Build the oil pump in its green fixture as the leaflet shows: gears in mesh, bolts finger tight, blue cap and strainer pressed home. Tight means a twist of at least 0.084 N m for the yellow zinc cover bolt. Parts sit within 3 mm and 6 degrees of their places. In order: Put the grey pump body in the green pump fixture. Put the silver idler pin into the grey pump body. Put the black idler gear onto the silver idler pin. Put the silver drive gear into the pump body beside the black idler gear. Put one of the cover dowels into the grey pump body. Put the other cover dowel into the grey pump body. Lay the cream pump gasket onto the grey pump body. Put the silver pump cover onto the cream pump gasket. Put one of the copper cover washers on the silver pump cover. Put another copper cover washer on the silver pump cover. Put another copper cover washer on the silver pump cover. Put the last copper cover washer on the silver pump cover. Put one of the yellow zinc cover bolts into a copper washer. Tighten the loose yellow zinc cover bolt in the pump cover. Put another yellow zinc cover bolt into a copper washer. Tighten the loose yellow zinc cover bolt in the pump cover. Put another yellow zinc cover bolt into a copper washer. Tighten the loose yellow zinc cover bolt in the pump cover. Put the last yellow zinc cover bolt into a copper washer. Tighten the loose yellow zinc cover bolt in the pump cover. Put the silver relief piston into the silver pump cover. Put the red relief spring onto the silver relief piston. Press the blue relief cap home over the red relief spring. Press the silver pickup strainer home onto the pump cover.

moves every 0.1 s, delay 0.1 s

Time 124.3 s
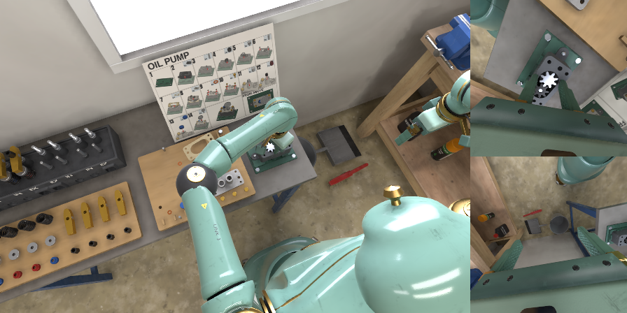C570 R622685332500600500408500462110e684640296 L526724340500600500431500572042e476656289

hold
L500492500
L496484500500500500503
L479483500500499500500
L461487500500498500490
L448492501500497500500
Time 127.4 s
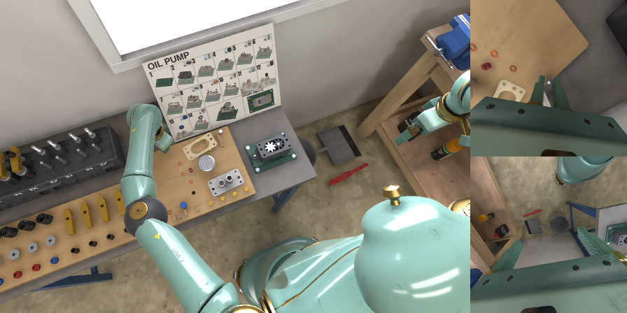C570 R622685332500600500408500462110e684640296 L434731340500600500421500561017e448661271

hold
L500500500500500500483
hold
hold
hold
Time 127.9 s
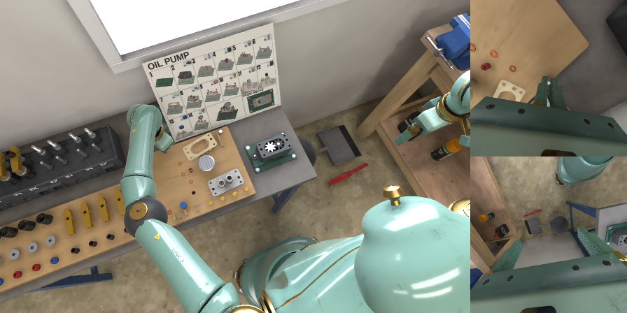C570 R622685332500600500408500462110e684640296 L434731340500600500421500561007e448661271

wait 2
L502493499
L505485499
L516477499
L529473498
L540475497
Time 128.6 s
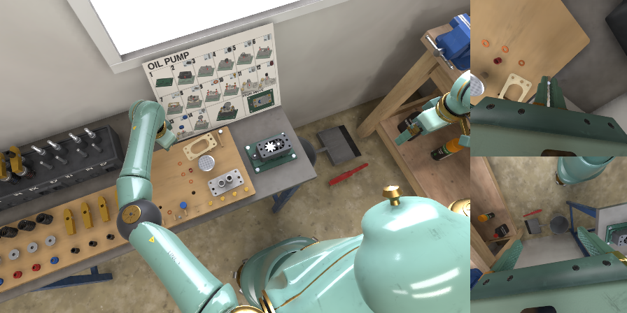C570 R622685332500600500408500462110e684640296 L439724340500600501421499561007e446658269

L547480497e498485501
L551486497
L553490497
L554494497
L553496497
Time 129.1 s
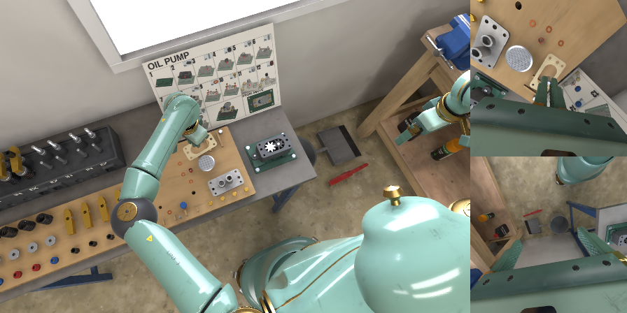C570 R622685332500600500408500462110e684640296 L465716339500600501421499561007e445652269

L553499497
L553500497
L553499497
L553499497
L552500497
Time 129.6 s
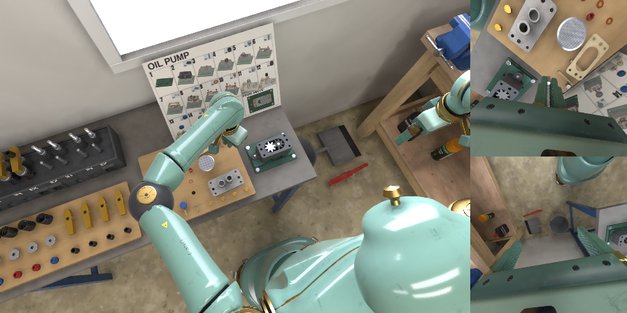C570 R622685332500600500408500462110e684640296 L493715338500600500421500561007e453650277

L551501497
L544503498
L535505498
L521507498
L511508499
